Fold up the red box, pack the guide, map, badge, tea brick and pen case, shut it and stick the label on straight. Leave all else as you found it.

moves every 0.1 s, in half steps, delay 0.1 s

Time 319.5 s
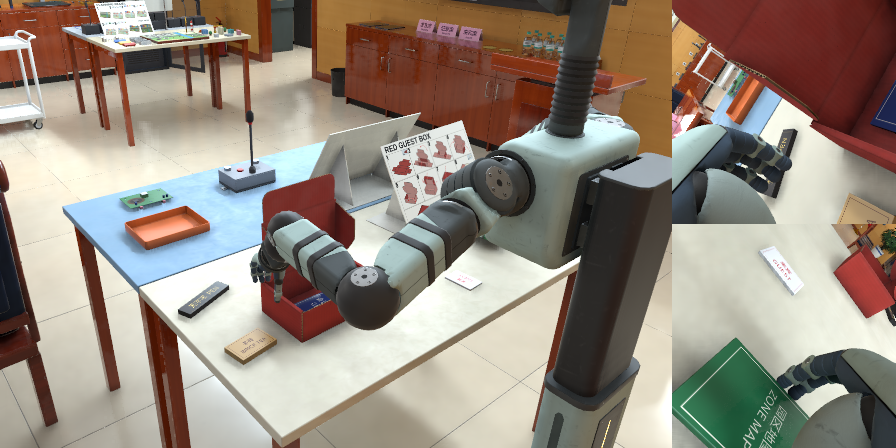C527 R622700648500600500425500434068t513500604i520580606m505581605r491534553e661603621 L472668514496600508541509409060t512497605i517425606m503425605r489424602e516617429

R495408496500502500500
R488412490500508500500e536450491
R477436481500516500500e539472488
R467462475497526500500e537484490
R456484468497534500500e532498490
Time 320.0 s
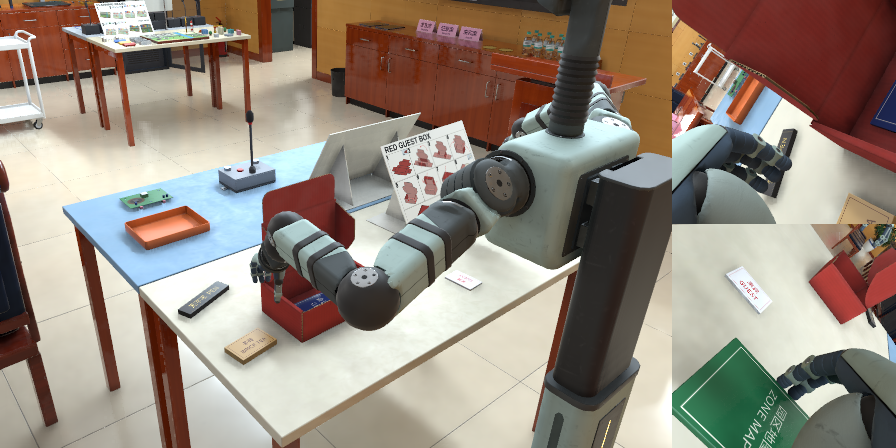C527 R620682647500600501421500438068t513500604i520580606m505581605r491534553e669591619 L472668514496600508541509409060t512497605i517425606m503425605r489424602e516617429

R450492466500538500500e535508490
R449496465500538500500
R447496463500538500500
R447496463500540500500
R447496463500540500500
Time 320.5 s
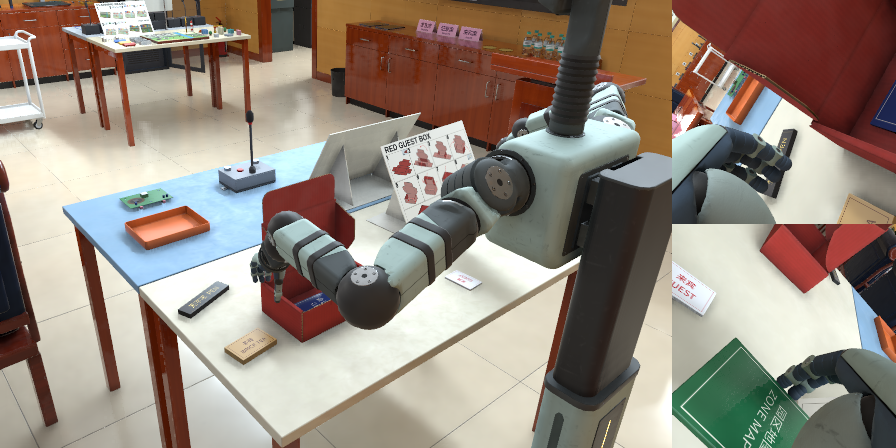C527 R607680639501600500406500467068t513500604i520580606m505581605r491534553e676592617 L472668514496600508541509409060t512497605i517425606m503425605r489424602e516616429

R449498465500538503500
R447498463502538501500
R448496462500540500500
R448496462500540500500
R449496465500538500500
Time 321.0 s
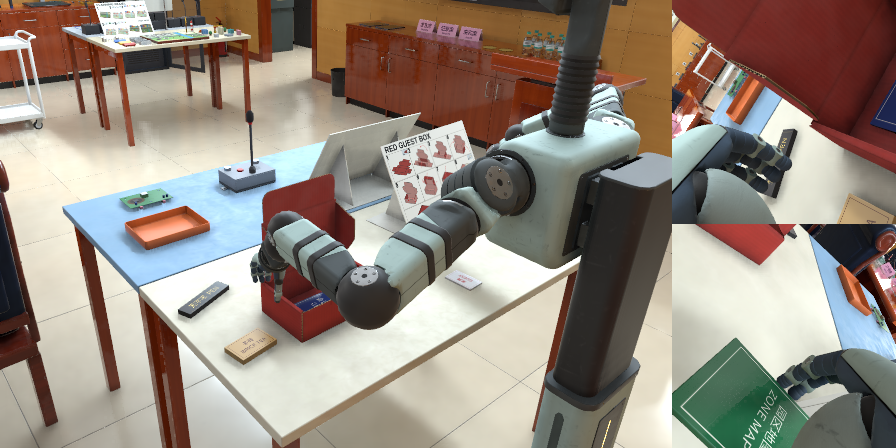C527 R593679629500600500400500502068t513500604i520580606m505581605r491534553e675593617 L472668514496600508541509409060t512497605i517425606m503425605r489424602e516616429

R449498465500538500500
R449498465500540500500
R449498465502540501500e430504515
R449498465500540500500
R450498463500538500500
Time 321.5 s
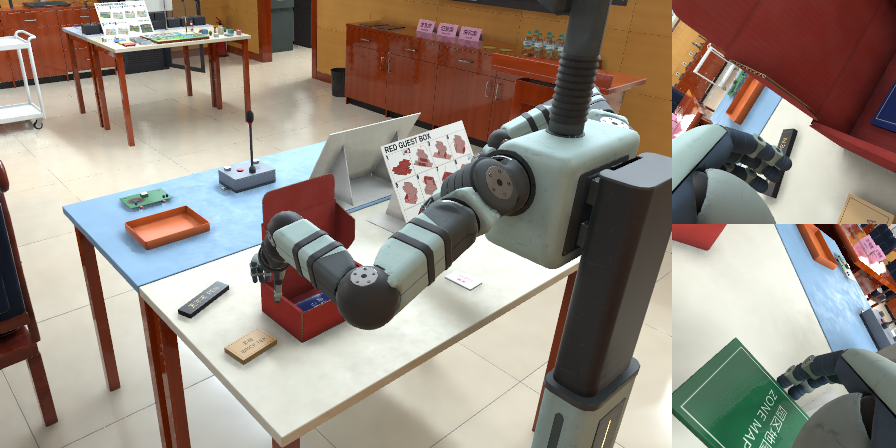C527 R578679621500600500407500537068t513500604i520580606m505581605r491534553e661592621 L472668514496600508541509409060t512497605i517425606m503425605r489424602e516616429

R449496465500538500500
R449498465500540500500
R449498465500540500500
R449498465500540500500e378506474
R461496472500532500500
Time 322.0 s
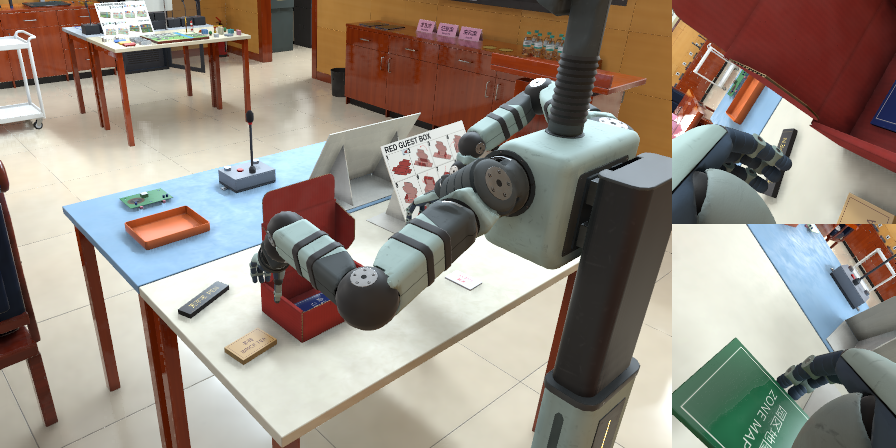C527 R565679612500600500425500566068t513500604i520580606m505581605r491534553e634591621 L472668514496600508541509409060t512497605i517425606m503425605r489424602e516617429

R483498486
R500498497
R506500502500502500500
R504498501t501503500i499498500
hold
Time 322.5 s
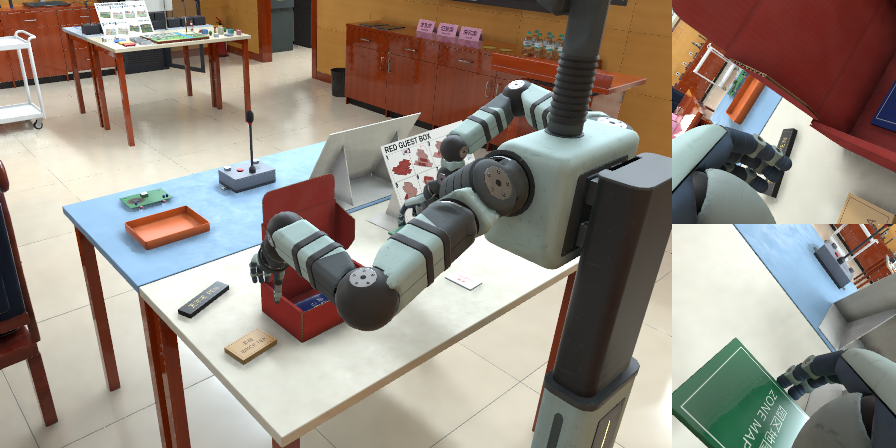C527 R559679608500600500436500577068t513500604i520580606m505581605r491534553e622591617 L472668514496600508541509409060t512497605i517425606m503425605r489424602e516616429

hold
B499503500
B495511500
B490523500
B484536500
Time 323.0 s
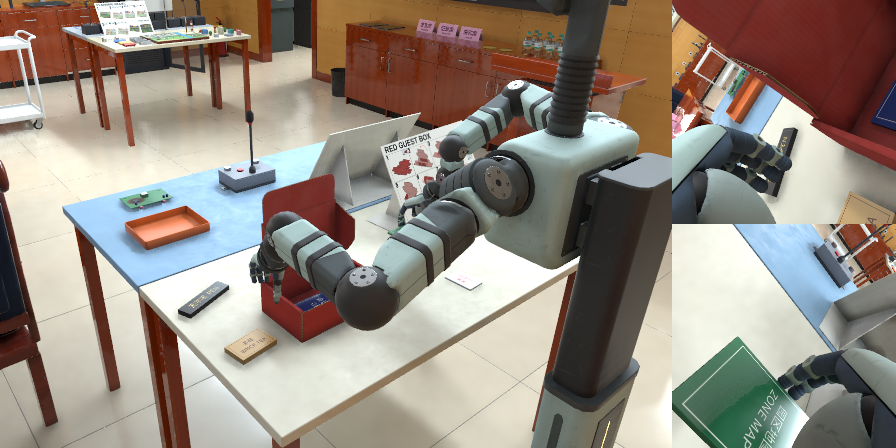C527 R559679608500600499436500577068t513500604i519580605m505581605r491534553e621591616 L472668514496600508541509409060t512497605i517425606m503425605r489424602e515616427

R496496489503500500500 B480546500
B477553500
R500498494 B475556501
B475557501
B476555500
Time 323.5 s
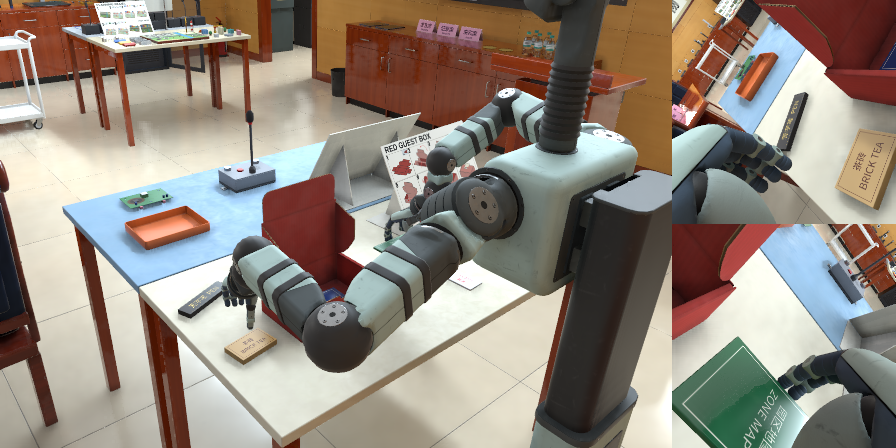C527 R546678583500600500436500577068t513500604i519580605m505581605r491534553e608591592 L459668489496600508541509409060t512497605i517425606m503425605r489424602e504617404

B479549500
B482541500
B486531500
Rt499502500i501497500 B491519500
hold
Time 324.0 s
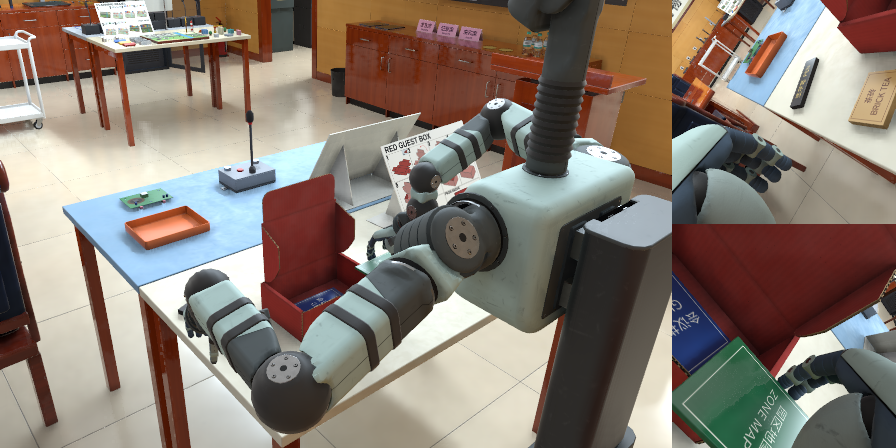C527 R534678559500600501436500577068t513500604i519580605m505581605r491534553e597591570 L447669465496600508541509409060t512497605i517425606m503425605r489424602e492616381

hold
hold
hold
hold
hold
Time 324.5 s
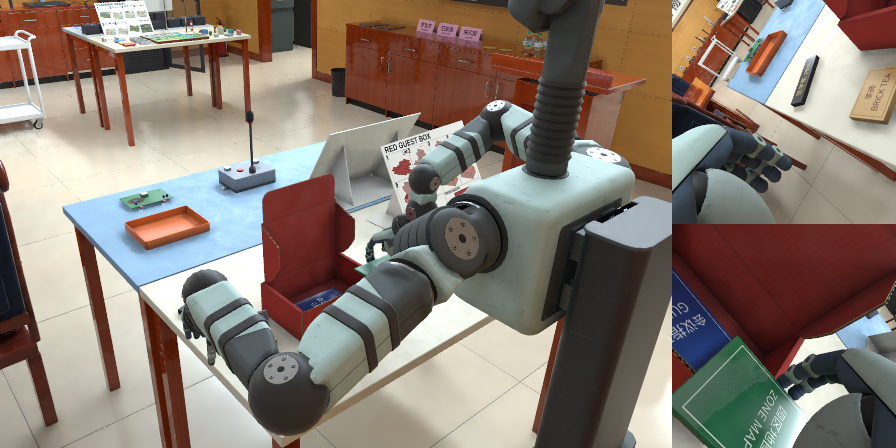C527 R534679559500600500436500577068t512500604i520579605m505581605r491534553e596591568 L447668465496600507541509409060t512497605i517425606m503425605r489424602e491616379

hold
Rt501503501i499499501
hold
hold
R517500533t501504500i500496500m500498500
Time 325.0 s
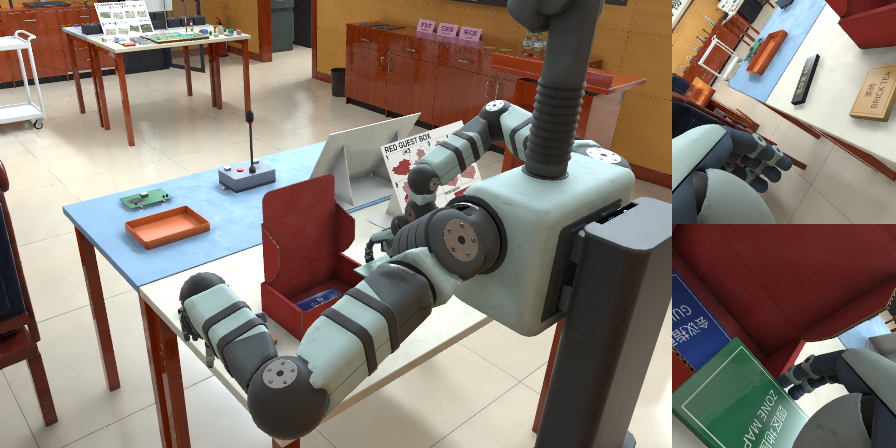C527 R533679558500600500436500577068t513500604i520580606m505581605r491534553e596591567 L447668464496600508541509409060t512497605i517425606m503425605r489424602e491616379

R534500565
R546500586
R546500586
R544502584
R538500579e565510510
